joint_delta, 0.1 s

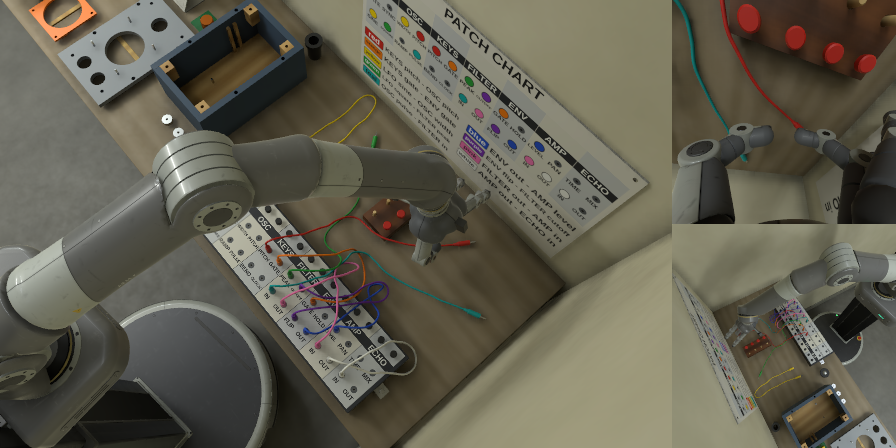R joints 19 61 -9 71 -16 44 -38, 703 -346 56, 10 -24 -97, 99 13 7, 25, tips 0 -25 158, 30 124 157, 0 23 160, -30 124 157. Torso joints 875. Base. Camera 311 -425 1184, 23 22 -95, 66 -75 -2

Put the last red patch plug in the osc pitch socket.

R500504499502501491503499t500500500i500500500m500500500r500500501 B500500500
